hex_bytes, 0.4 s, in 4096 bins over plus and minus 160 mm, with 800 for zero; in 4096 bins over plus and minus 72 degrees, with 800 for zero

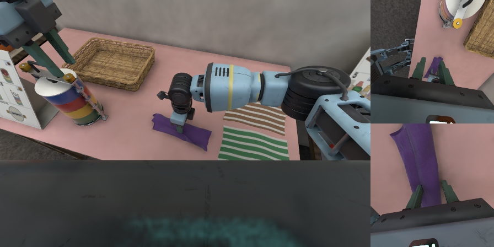R -13 529 299, -1 100 -1, 30 1 95, 47. L -269 211 270, 0 100 0, 20 0 98, 33. Base. Head 0 60. Camera 1353, 0 87 50, 100 0 0

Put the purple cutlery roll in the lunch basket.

7F97FB87E80080080091C800800800800800800B39800800800800800
